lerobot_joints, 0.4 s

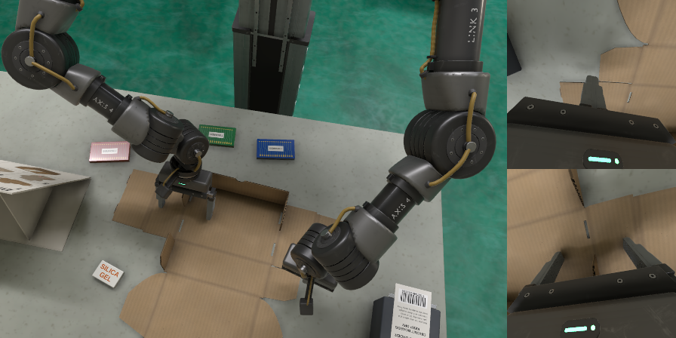R joints 48 16 -105 85 -40 -57 142, 429 -101 17, 38 -1 -92, -3 -100 0, 110. L joints 51 17 -77 54 -67 -34 103, 534 214 45, 4 8 -100, -23 -97 -9, 0. Torso joints 937. Base. Camera 721 104 943, -42 -7 -90, -22 98 3
{"right_j1.pos": 47.7, "right_j2.pos": 16.5, "right_j3.pos": -105.1, "right_j4.pos": 85.2, "right_j5.pos": -39.7, "right_j6.pos": -56.7, "right_j7.pos": 141.7, "right_grip.pos": 100, "left_j1.pos": 51.2, "left_j2.pos": 17.0, "left_j3.pos": -76.7, "left_j4.pos": 54.4, "left_j5.pos": -66.7, "left_j6.pos": -34.3, "left_j7.pos": 103.4, "left_grip.pos": 0, "t1.pos": 936.6, "forward.pos": 0.0, "left.pos": 0.0, "turn_left.pos": 0.0}

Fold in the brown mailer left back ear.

{"right_j1.pos": 47.8, "right_j2.pos": 16.3, "right_j3.pos": -107.1, "right_j4.pos": 83.3, "right_j5.pos": -35.7, "right_j6.pos": -54.6, "right_j7.pos": 139.5, "right_grip.pos": 100, "left_j1.pos": 52.7, "left_j2.pos": 7.2, "left_j3.pos": -75.9, "left_j4.pos": 30.2, "left_j5.pos": -61.6, "left_j6.pos": -31.6, "left_j7.pos": 100.8, "left_grip.pos": 0, "t1.pos": 935.6, "forward.pos": 0.0, "left.pos": 0.0, "turn_left.pos": 0.0}
